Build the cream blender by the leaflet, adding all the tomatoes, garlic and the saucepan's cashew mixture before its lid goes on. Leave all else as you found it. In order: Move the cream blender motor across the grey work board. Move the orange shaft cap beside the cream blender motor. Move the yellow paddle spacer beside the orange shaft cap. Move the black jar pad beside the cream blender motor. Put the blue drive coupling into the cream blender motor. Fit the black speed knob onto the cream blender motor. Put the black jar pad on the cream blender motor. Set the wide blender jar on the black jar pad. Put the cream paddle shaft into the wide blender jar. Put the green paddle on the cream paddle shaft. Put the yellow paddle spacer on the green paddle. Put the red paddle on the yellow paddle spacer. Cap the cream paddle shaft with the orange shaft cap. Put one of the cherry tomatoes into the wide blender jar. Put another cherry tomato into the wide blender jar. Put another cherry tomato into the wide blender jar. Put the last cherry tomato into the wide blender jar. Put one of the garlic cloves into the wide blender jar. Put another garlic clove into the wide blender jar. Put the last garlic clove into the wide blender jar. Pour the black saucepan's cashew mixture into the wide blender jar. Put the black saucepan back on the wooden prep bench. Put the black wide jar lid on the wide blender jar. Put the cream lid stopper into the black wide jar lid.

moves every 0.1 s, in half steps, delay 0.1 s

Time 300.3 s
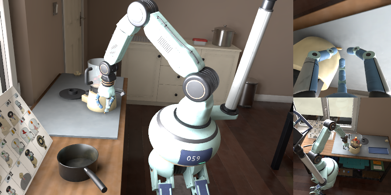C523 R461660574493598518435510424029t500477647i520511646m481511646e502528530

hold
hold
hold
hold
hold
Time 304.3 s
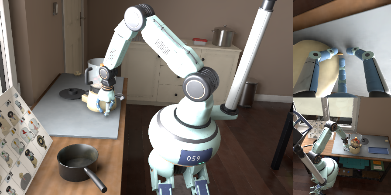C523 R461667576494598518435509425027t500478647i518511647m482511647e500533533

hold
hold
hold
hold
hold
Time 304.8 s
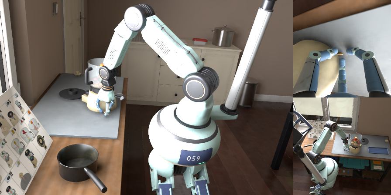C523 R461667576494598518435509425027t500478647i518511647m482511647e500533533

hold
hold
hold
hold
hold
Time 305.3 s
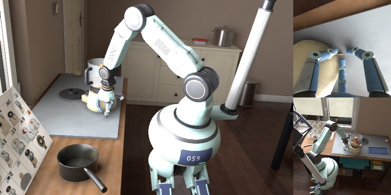C523 R461667576494598518435509425027t500478647i518511647m482511647e500533533

hold
hold
hold
hold
hold
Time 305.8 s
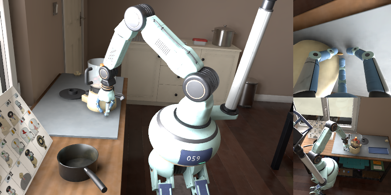C523 R461667576494598518435509425027t500478647i518511647m482511647e500533533

hold
hold
hold
hold
hold
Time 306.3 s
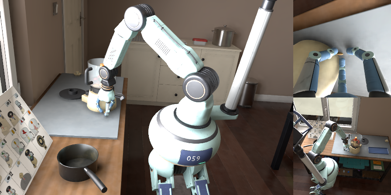C523 R461667576494598518435509425027t500478647i518511647m482511647e500533533

hold
hold
hold
hold
hold
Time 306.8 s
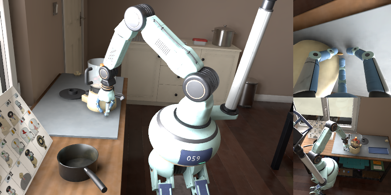C523 R461667576494598518435509425027t500478647i518511647m482511647e500533533

hold
hold
hold
hold
hold
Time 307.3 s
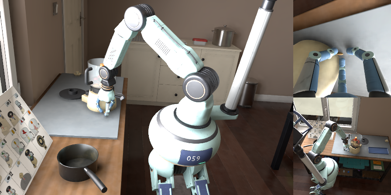C523 R461667576494598518435509425027t500478647i518511647m482511647e500533533

hold
hold
hold
hold
hold
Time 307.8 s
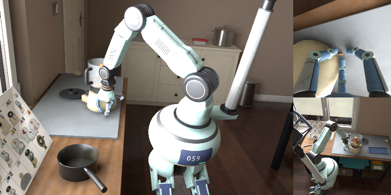C523 R461667576494598518435509425027t500478647i518511647m482511647e500533533

hold
hold
hold
hold
hold
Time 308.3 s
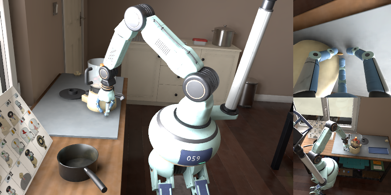C523 R461667576494598518435509425027t500478647i518511647m482511647e500533533

hold
Rt500502499i498499499m502499499
R499502501t500505498i494496497m506496497
R499502504t500505500i496498500m504498500
R499502504
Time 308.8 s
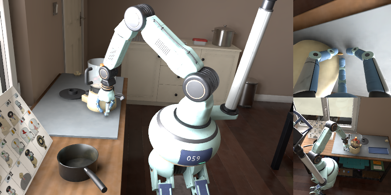C523 R461667576494598518435509425023t500480646i517510646m483510646e499533533

Rt500502501i499499501m502499501
Rt500501500m501500500
R500500500t500504498i495497497m506497497
Rt500501499i499499499m502499499
Rt500504499i495498498m505497498
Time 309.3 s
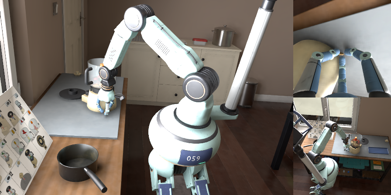C523 R460668577494598518435509425015t500484646i514508646m487508646e499534534

Rt500503499i496498499
hold
Rt500498501i503501502m497501502
Rt500500501i501501501m499500501
Rt500497502i504502502m497502502
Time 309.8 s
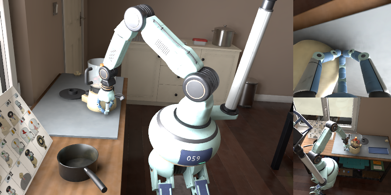C523 R460668577494598518435509425005t500488645i508505644m491505644e499534534

Rt500502499i498499499m503499499
Rt500499500i502501501m498501501
hold
Rt500499501
hold
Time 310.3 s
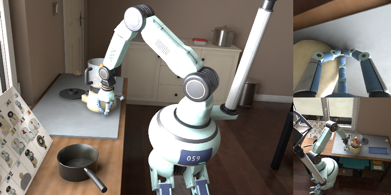C523 R460668577494598518435509425010t500487646i511507646m489506646e499534534

hold
hold
hold
hold
hold
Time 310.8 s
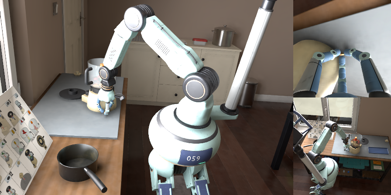C523 R460668577494598518435509425012t500486646i512507646m488507646e499534534

hold
hold
hold
hold
R503500494496500499500
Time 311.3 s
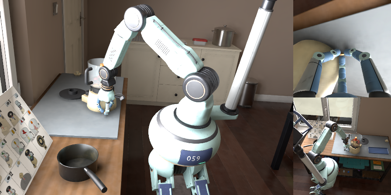C523 R460668577494598518435509425012t500486646i512507646m488507646e499534534

R504500487494500497500
R505500483494500497500
R506500481491500497500
R508500480490500496500
R508500480490500496500
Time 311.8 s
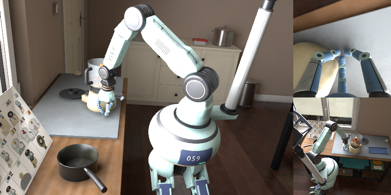C523 R462668573496599513435507424012t500486646i512507646m488507646e500533533

R508502480491498497500
R505502483491498497500
R505500486491500497500
R505500488
R504500493497500500500
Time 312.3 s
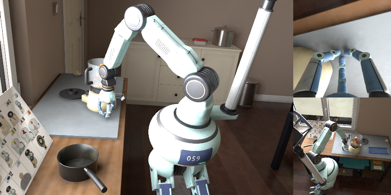C523 R463668568498600505436503424012t500486646i512507646m488507646e500533533

hold
R500500500499500499500
hold
hold
hold
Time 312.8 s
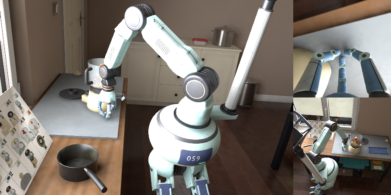C523 R464668567499600503435502424012t500486646i512507646m488507646e500533533

hold
hold
hold
hold
hold
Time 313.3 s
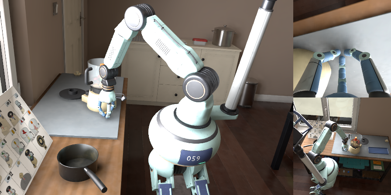C523 R464668567499600503435502424012t500486646i512507646m488507646e500533533

hold
hold
hold
hold
hold
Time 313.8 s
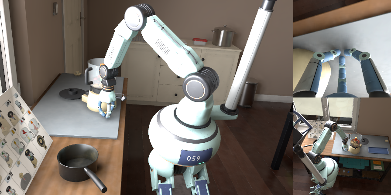C523 R464668567499600503435502424012t500486646i512507646m488507646e500533533

hold
hold
hold
hold
hold
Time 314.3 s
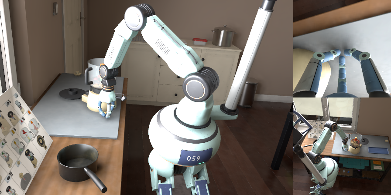C523 R464668567499600503435502424012t500486646i512507646m488507646e500533533

R499496504504500501500t500493500i506503500m494504500
R496492507507500504500
R495488512510500504500
R494488516510500504500
R492490520509500503500
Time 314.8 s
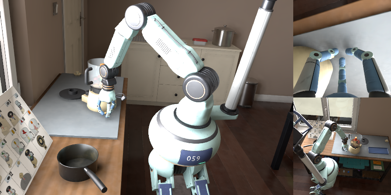C523 R463666569497600508436504424023t500480646i517510646m483510646e500532532

R492494526509502503500
R491498527509500503500
R491502522509500503500
R495502512506500503500
hold
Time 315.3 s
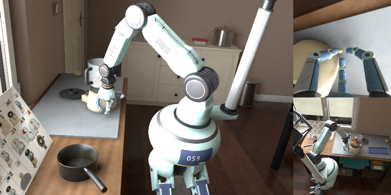C523 R461665575495599515435508424025t500479646i518510646m482511646e501532533

hold
hold
hold
hold
hold
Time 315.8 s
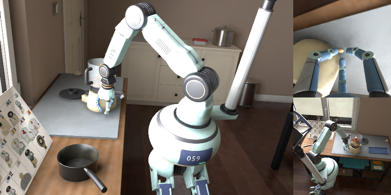C523 R461665576494598516435509424025t500479646i518510646m482511646e501532533

hold
hold
hold
hold
hold
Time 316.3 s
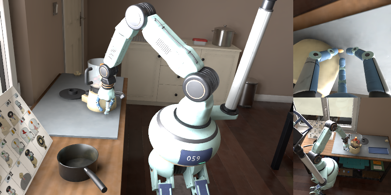C523 R461665576494598516435509424025t500479646i518510646m482511646e501532533

hold
hold
hold
hold
hold
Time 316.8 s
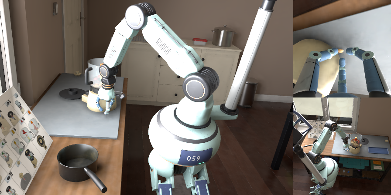C523 R461665576494598516435509424025t500479646i518510646m482511646e501532533

hold
hold
hold
hold
hold
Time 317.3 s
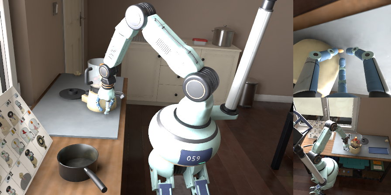C523 R461665576494598516435509424025t500479646i518510646m482511646e501532533

hold
hold
hold
hold
hold
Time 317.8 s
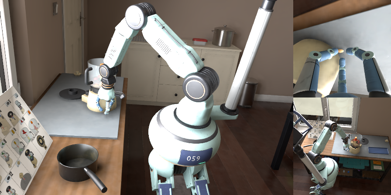C523 R461665576494598516435509424025t500479646i518510646m482511646e501532533

hold
hold
hold
hold
hold
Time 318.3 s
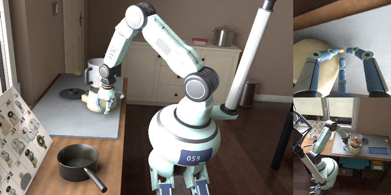C523 R461665576494598516435509424025t500479646i518510646m482511646e501532533

hold
hold
hold
hold
hold
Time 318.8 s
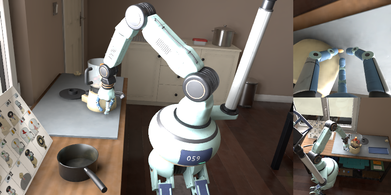C523 R461665576494598516435509424025t500479646i518510646m482511646e501532533

hold
hold
hold
hold
hold
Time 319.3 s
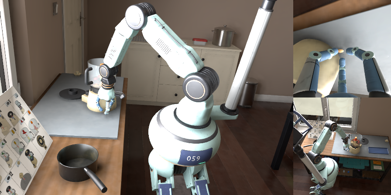C523 R461665576494598516435509424025t500479646i518510646m482511646e501532533

hold
hold
R500504503
R500510503499500499500
R500512503
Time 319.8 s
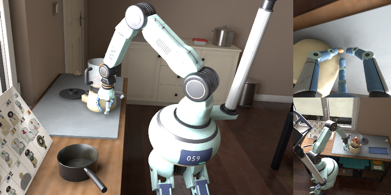C523 R461666576494598516435509424025t500479646i518510646m482511646e500532533

R500510503499500499500
hold
hold
hold
Rt500502499i499499499m502499499
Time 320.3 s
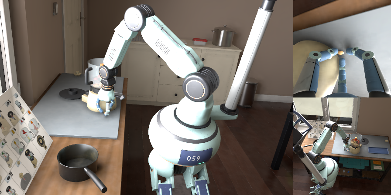C523 R461667576495599515435508424025t500479646i518510646m482511646e500534534

Rt500505498i494497498m506496497
Rt500501500i499500500m501499500
Rt500503499i496498499m504498499
Rt500505498i493496497m507496497
Rt500500501i500500501m500500501
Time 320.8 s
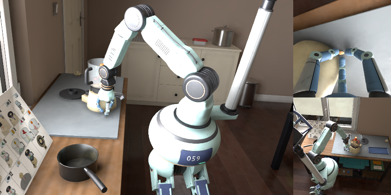C523 R461667576495599515435508424019t500482646i515509645m485509645e500534534

R499502501t500502500i498499499m502499499
R500504503t500500502i501500503m499500503
R499504504t500503501
R499504504i499500502m501499502
Rt500504501i497498501m503498501
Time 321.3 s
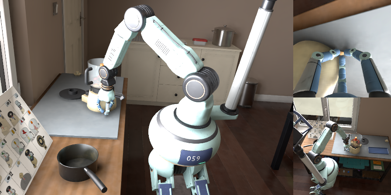C523 R461668577495599515435508424013t500485646i512507646m488507646e499534535

R499504501t500505500i496498500m504498500
Rt500505500i496498500m505497500
Rt500506499i496498500m505497499
Rt500506499i496498500m506497499
Ri496498500m506497499
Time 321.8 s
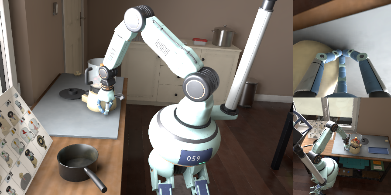C523 R460668577495599515435508424003t500491647i508504646m492505647e499535535

Rt500505500i496498500
Rt500506500i495497500m505497500
Rt500507499i494497499m506497499
Rt500506498i495497499m505498499
Rt500509495i492495495m509496495
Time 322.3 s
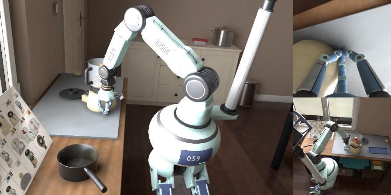C523 R460668577495599515435508424000t500493649i506504648m494502649e499534535

Rt500513493i488493492m514493492
Rt500515492i485491490m516492490
hold
hold
hold
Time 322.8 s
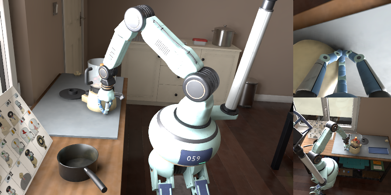C523 R460668577495599516435508424000t500493649i505504648m494502649e499534535

hold
hold
hold
hold
hold
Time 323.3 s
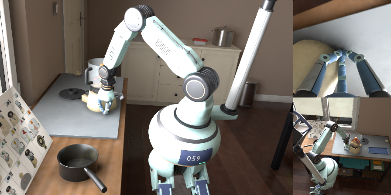C523 R460668577495599516435508424000t500493649i505504648m494502649e499534535

hold
hold
Rm516492490
hold
hold
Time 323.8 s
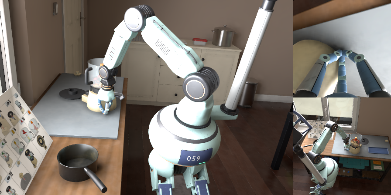C523 R460668577495599516435508424000t500493649i505504648m494502649e499534535

hold
hold
Ri486491491
hold
hold
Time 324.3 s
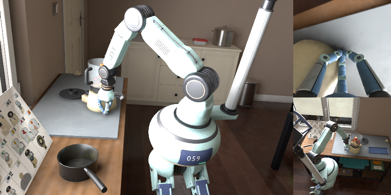C523 R460668577495599516435508424000t500493649i505504648m494502649e499534535

hold
hold
hold
hold
hold
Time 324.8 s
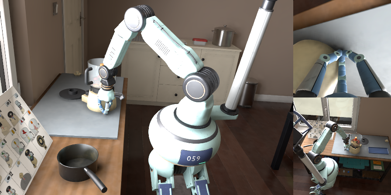C523 R460668577495599516435508424000t500493649i505504648m494502648e499534535

hold
hold
hold
hold
hold
